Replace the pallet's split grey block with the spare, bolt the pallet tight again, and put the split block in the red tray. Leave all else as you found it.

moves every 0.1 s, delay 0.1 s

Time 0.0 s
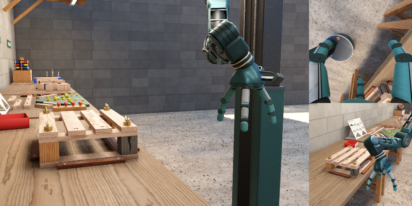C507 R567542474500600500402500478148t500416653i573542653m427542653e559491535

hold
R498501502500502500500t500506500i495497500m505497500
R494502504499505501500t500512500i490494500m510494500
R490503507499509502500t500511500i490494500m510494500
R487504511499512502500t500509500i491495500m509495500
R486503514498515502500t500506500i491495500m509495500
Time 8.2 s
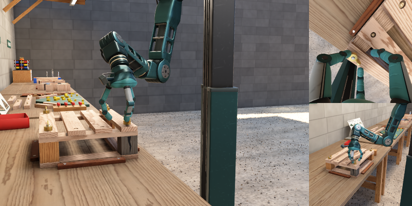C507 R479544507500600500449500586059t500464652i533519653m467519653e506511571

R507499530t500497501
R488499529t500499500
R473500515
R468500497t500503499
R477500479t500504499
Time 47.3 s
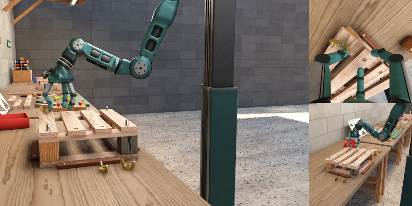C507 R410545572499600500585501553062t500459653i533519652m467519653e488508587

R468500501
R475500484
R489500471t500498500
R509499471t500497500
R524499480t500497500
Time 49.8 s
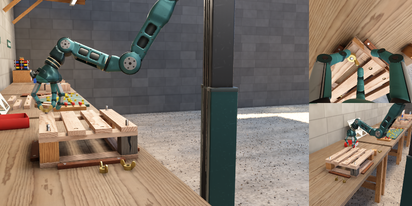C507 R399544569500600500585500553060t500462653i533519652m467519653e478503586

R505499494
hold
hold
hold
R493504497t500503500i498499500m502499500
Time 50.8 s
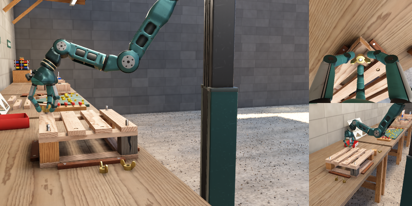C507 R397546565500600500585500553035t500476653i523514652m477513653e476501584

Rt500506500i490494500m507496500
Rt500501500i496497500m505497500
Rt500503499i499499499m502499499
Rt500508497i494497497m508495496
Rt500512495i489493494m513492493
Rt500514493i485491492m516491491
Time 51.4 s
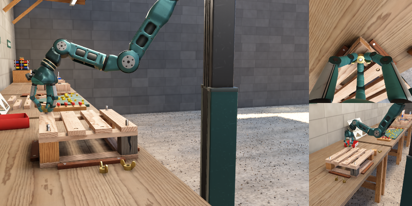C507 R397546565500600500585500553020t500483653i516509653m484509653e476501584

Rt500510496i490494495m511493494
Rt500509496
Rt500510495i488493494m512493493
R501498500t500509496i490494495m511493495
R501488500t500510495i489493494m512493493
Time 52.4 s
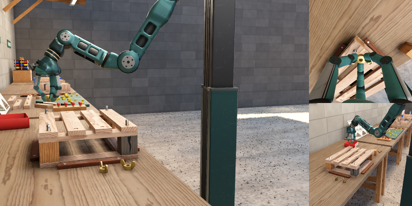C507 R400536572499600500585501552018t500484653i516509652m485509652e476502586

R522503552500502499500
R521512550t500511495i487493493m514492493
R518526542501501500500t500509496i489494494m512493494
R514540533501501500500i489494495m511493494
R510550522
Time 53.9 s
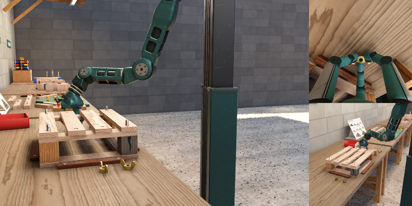C507 R413574603500600500587500550018t500484653i516509652m485509653e493509597

Rt500502499i497499499m503498499
R500499500t500499500i501500500m499500500
Rt500499500i501501500
Rt500498500i502501500m499501500
Rt500498500i502501500m498501500
R499499500t500493500i505503500m495503500
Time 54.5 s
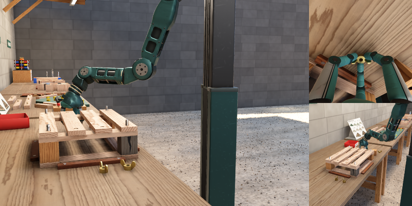C507 R413574603500600500587500550022t500482653i518510653m483510653e493509597

R499493500t500489500i509505500m491505500
R500486500t500485499i513507500m488507499
R501477499t500484499i515509500m486508499
R501469499t500483500i516509500m484509500
R501459498t500484500i514508500m486508500
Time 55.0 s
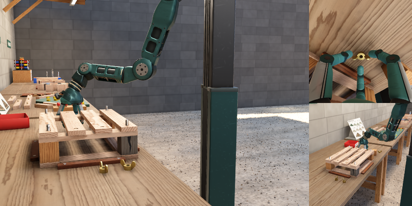C507 R413568602500600500587500550053t500465652i530518653m471517652e493509597

R503451496500499500500i508505500
R508448491500496499500m495503500
R513450486500494499500
R519455479500491499500
R524462472500488499500
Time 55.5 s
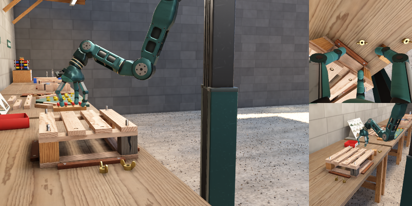C507 R416543599499600500584500554083t500450652i543525653m457525653e492509596

R529472466500485499500
R533480462499484499500
R535489459499483499500
R536495458500482499500
R537499458500482499500
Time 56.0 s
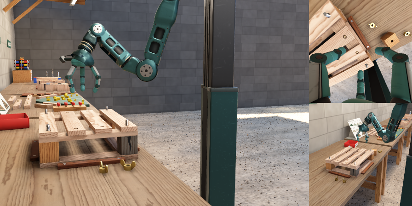C507 R432529581499600500567500574084t500450652i543525653m457525653e497511592

R537500458499483499500
R536500458499483499500
R536500459499482499500
R535501459499482499500
R534501460500483500500
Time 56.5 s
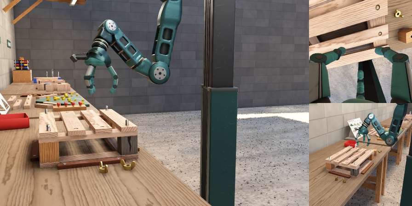C507 R452528559500600501540500592084t500450652i543525653m457525653e507513587

R528500467500486500500
R521500476499490499500
R511500487499495499500
hold
hold
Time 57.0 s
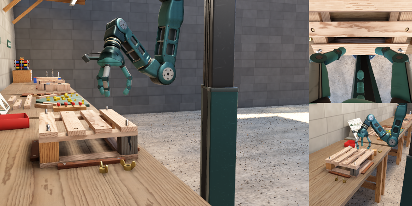C507 R465528544500600501519499598084t500450652i543525653m457525653e512514585

hold
R500500500
hold
R500501500
R500505500e501505500
R500513500e500513500
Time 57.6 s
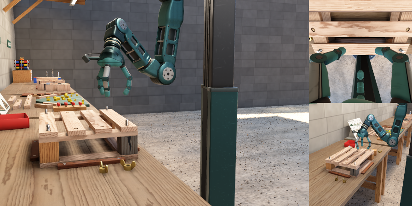C507 R465529544500600500519500598084t500450652i543525653m457525653e512514586

R500518500e500519500
R500516500e499518500
R500510500e499512500
hold
hold
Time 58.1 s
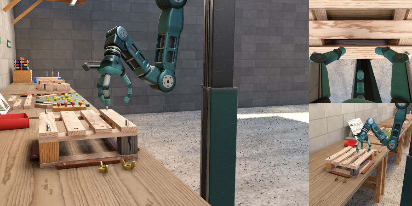C507 R465536544500600500519500598084t500450652i543525653m457525653e512521586

hold
hold
R500509500
R500519500
R500528500
R500532501
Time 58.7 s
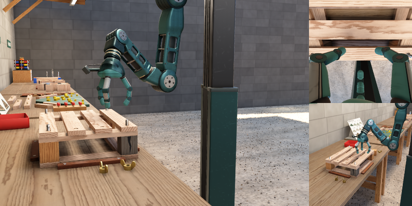C507 R465540544500600500519500598084t500450652i543525653m457525653e514521587

R500528501
R500520500
R500511500
hold
hold
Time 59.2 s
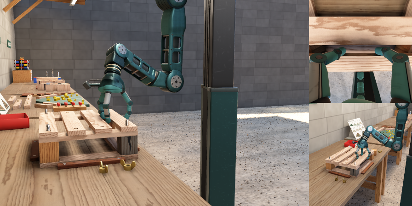C507 R465552544500600501519499598084t500450652i543525653m457525653e520522590

hold
Rt500506500i495497500m505497500
Rt500511500i490494500m510494500
Rt500512500i490494500m510494500
Rt500502499i497498499m503498499
Rt500503499i494496498m509495498
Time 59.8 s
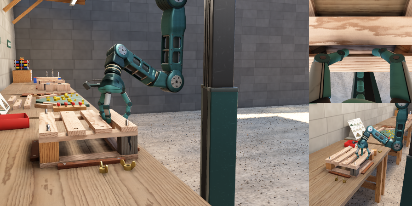C507 R465552544500600500519500598068t500459653i536521653m461522653e520522591

Rt500508497i488493496m516491495
Rt500510498i487493496m517490495
R499500499i488493497m516491496
R499493499
R499480500
R499470500
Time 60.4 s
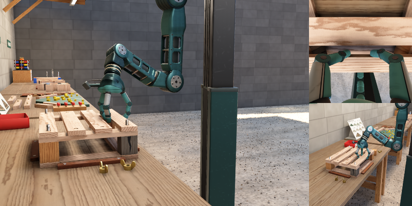C507 R465551544500600500519500598063t500463651i532518651m461523653e520522590

R499467500
R496473504500501500500
R488482511500504499500
R476490520500509499500
R465494528500513500500
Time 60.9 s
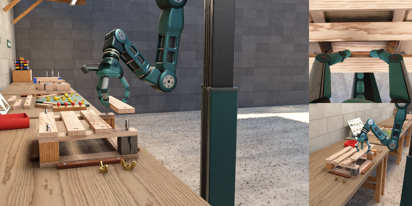C507 R462537546500600500521500598062t500463651i531518651m461523653e512521586

R458496534500516500500
R456498536500517500500
R457499536501517500500
R457499536501516500500
R456499536501516501500
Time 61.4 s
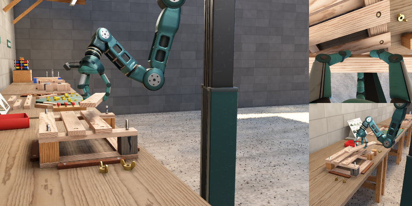C507 R441536563501600499548500588062t500463651i531518651m461523653e500519587

R456499536501516501500
R456500536501517500500
R457500536500517500500
R457500536500517501500
R457502535501516501500
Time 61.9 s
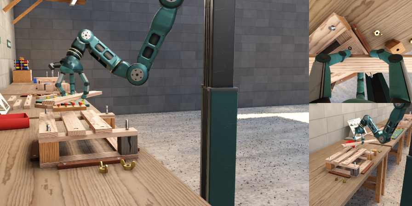C507 R418536582502600500572499569062t500463651i531518651m461523653e485514592

R457507535501516501500
R458513534501516501500
R461522531501515501500
R466532527501513501500
R473541522500510501500
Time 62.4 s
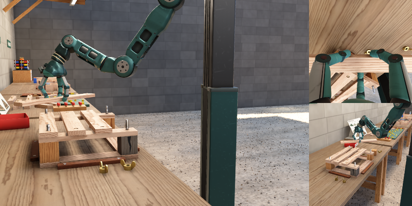C507 R395541601501600500589499545062t500463651i531518651m461523653e471506599

R480548515500507501500
R487551510501505501500
R493550504501503501500
R497541501
R499528499
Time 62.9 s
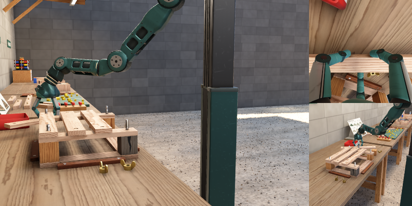C507 R385566609502600500594498533062t500463651i531518651m461523653e465501602

R500515498
R500506498
hold
hold
hold
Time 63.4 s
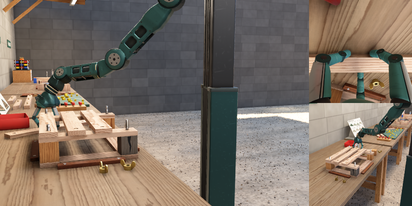C507 R385574609501600500594499533062t500463651i531518651m461523653e463499602

Rt500501500i497498499m512493498
Rt500493501i506503501m503498499
R500499499t500487501i512507501m497502500
R500491500t500487501i513507501m496503500
R500480500t500491500i510506500m495503500
R502465499t500497500i504502500m497501500
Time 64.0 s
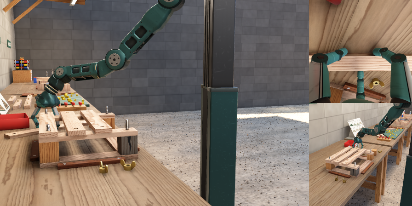C507 R385573609501600500594499533079t500452652i540523652m459524652e464499602

R505453496500498500500
R509447490500495500500t500501500
R514450483500493499500i499500500
R520456475500490499500
R526464468500487499500
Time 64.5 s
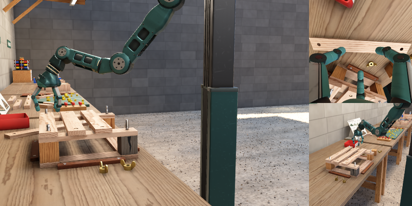C507 R389549605500600500592500539086t500449652i544526652m456525652e469504600

R531474463499484499500
R534482460499483499500
R536490457500482499500
R536496456500482499500
R536500456499482499500
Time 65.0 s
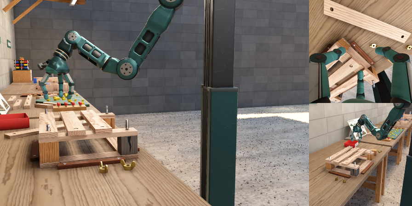C507 R405536586500600501578500563085t500449652i544525652m456525652e477510593

R536500456499482499500
R536500456500481500500
R537500457500481500500
R537501457499482499500
R536500457499482499500
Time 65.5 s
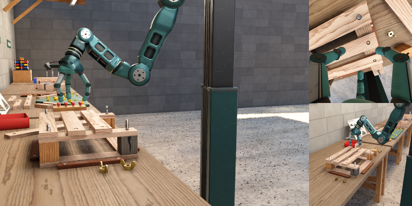C507 R425536562499600501552500585085t500449652i544525652m456525652e488515585

R536500457499482499500
R534500458499483499500
R528500466500486499500
R521500475500490500500
R511500487499495500500
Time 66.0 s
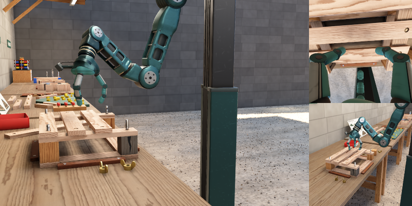C507 R443536540500600500523500597085t500449652i544525652m456525652e495517579

hold
hold
hold
R500500500
hold
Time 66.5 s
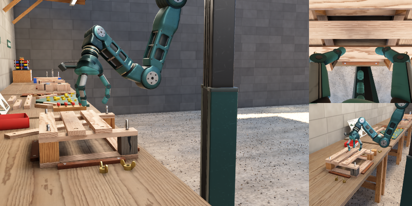C507 R446536537500600500519500598085t500449652i544525652m456525652e496517578

R500502500
R500509500
R500518500
R501527500
R501532500
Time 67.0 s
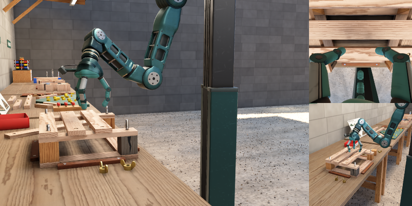C507 R446540537500600500519500598085t500449652i544525652m456525652e498518579

R500528500
R500520500500499500500
R500510500
hold
hold
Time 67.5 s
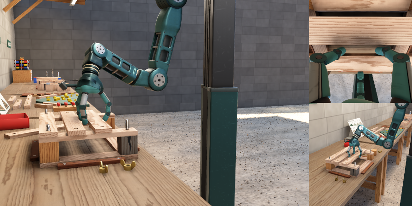C507 R446552537500600500518500598085t500449652i544525652m456525652e503519582

R500500501
Rt500503500i497499500m502499500
R500500500t500508500i493496500m507496500
Rt500512500i490494500m510494500
Rt500511500i490494500m510494500
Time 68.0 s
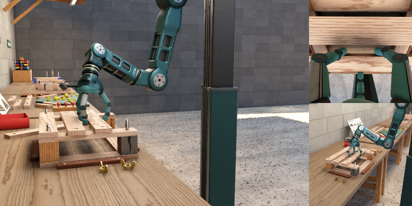C507 R446552537500600500518500598076t500454652i540523652m460523653e503520582

Rt500502499i497498499m504498499
Rt500505498i493496498m510494497
Rt500509497i487493496m516491495
Rm516491496
hold
R499500500
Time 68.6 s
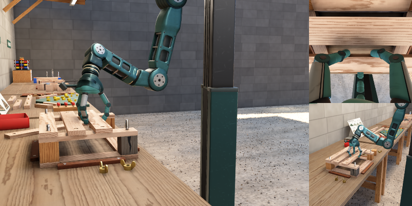C507 R446552537500600500518500598063t500462651i532518651m461522652e503520582

R499498500
R499491500
R499483500
R499479499
R499478501500501500500
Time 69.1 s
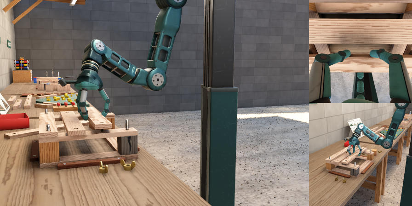C507 R445547537500600500518500598063t500463651i531518651m461523652e502519581

R494482508500504500500
R485488518500507500500
R475493530500512500500
R468495539501516500500
R464497543501518500500
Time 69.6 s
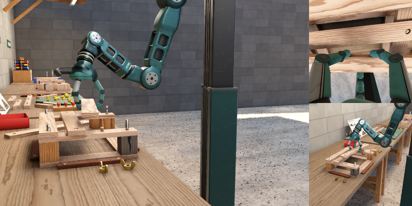C507 R438541546500600500531500595062t500463651i531518651m461523652e497518581

R463498543500518500500
R464499543500518500500
R464499543500518500500
R464499543501518500500
R464499543501518501500
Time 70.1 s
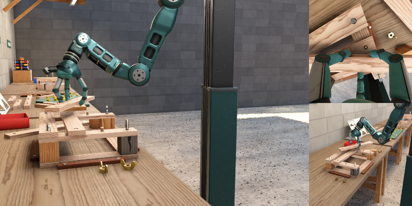C507 R418540569501600499561500579062t500463651i531518651m461523652e487515587

R464499543500518501500
R464500543500518500500
R464500543501518500500
R464503542501518501500
R466511540500517501500
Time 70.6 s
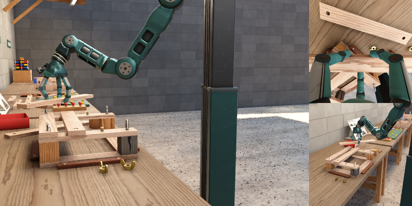C507 R398540593501600499584500554062t500463651i531518651m461523652e475508595

R469522537500515501500
R476535529501512501500
R483545519501508501500
R491549509500504501500
R497546503
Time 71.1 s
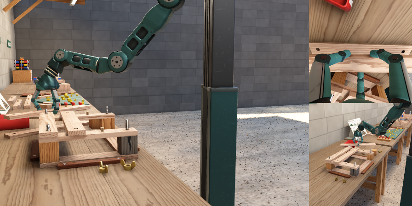C507 R385557609501600499594500534062t500463651i531518651m461523652e466501601

R500535499
R500522498501500501500
R500510499
R500503499500500500500
hold
